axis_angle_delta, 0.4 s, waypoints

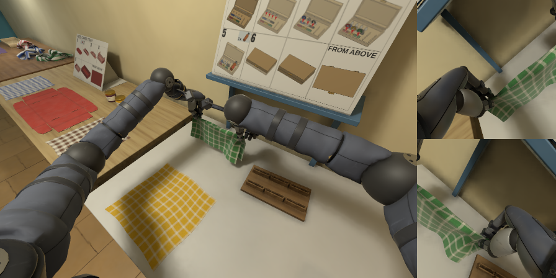R 626 61 148, 10 -2 -99, 97 -20 11, 1, tips 16 34 125, 20 48 125, 4 53 125, -13 47 122, -28 49 109. L 695 255 148, 9 -5 -99, -88 46 -10, 0, tips 15 -36 125, 21 -50 125, 1 -50 126, -13 -47 122, -27 -49 109. Base. Head 18 42. Camera 130 26 567, 71 23 -67, 31 -95 0

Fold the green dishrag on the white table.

right position: 0.0 0.0 0.0; gripper: 0.0; thumb: 0.3 3.0 -1.3; index: -0.1 -1.6 -0.7; middle: 0.1 -0.8 -0.3; little: 0.0 0.1 0.0
left position: 0.0 0.1 0.0; rotation: 0.36 -0.82 0.45 0.1; thumb: 0.4 -3.0 -1.4; index: -0.2 1.7 -0.8; middle: 0.3 1.0 -0.5; ring: 0.0 0.0 0.0; little: 0.0 0.0 0.0
base: 0.0 0.0 0.0
